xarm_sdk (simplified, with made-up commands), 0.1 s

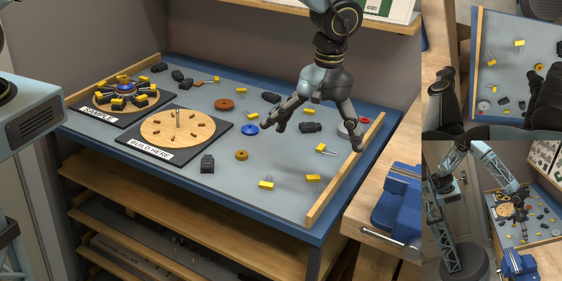R 487 -571 168, 0 0 -100, 0 100 0, 152, tips 0 -93 176, 30 122 160, 0 90 178, -30 122 160. Camera -413 -760 718, 75 39 -54, 46 -89 0
arm.set_servo_cartesian([486.8, -570.6, 168.2, 179.9, 0.0, 180.0])
arm.set_gripper_position(850)
arm.move_thumb(0.0, -92.6, 175.9)
arm.move_index(30.3, 121.5, 159.9)
arm.move_middle(0.0, 90.1, 178.2)
arm.move_ring(-30.3, 121.5, 159.9)

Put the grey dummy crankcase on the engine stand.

arm.set_servo_cartesian([486.8, -570.8, 147.9, 179.9, 0.0, 180.0])
arm.move_thumb(0.0, -92.3, 176.1)
arm.move_index(30.3, 125.5, 155.9)
arm.move_ring(-30.3, 125.5, 155.9)
